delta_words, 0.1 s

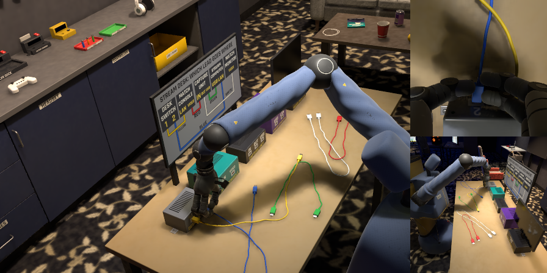R -142 1186 1231, -6 99 -9, -50 -10 -86, 7, tips 0 -17 159, 15 11 160, -15 15 160. Base. Camera 2022, -7 57 82, 99 13 0

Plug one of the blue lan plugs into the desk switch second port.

R left 7 away 6 tipaway 0 close 7t500515491i500489494m500488494 B500500500
